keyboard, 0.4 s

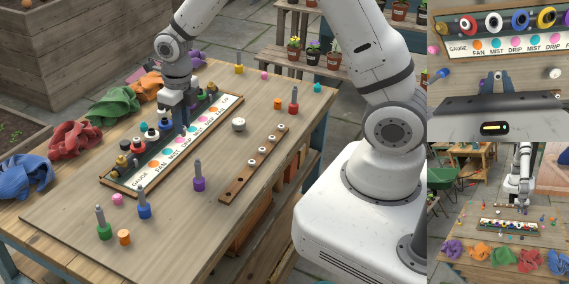R -102 621 887, 0 100 0, 52 0 86, 18. Base. Camera 752, -2 61 80, 100 4 0

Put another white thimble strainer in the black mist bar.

> a72 f3 w45 x3
